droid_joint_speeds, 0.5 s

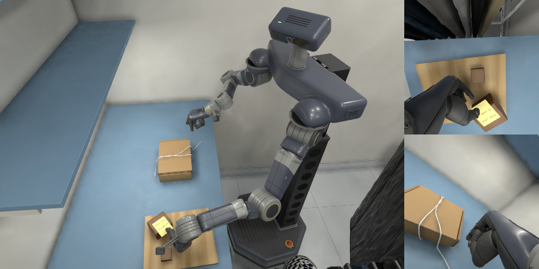R joints 74 56 -113 133 -1 -88 78, 413 -221 128, 25 -7 -97, 92 -29 26, 0, tips 21 44 80, 17 46 124, 6 44 75, -10 40 66, -23 38 60. L joints 32 49 -23 54 40 -95 106, 613 292 65, 38 -77 -50, 22 -45 86, 12, tips 15 -28 125, 15 -66 125, 7 -44 74, -10 -40 66, -21 -39 60. Torso joints 634. Base. Camera 576 809 1026, -15 -73 -67, -97 23 -3

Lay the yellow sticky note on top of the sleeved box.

[0.00, 0.00, 0.00, 0.00, 0.00, 0.00, 0.00, 1.00, 0.000, 0.000, 0.000, 0.000, 0.000, 0.000, 0.000, 0.000, 0.000, 0.000, 0.000, 0.000, 0.000, 0.000, 0.000, -0.08, 0.01, 0.00, -0.01, -0.01, 0.04, 0.07, 0.87, 0.000, 0.000, 0.000, 0.000, 0.000, 0.000, 0.000, 0.000, 0.000, 0.000, 0.000, 0.000, 0.000, 0.000, 0.000, 0.000, 0.000, 0.000, 0.000]
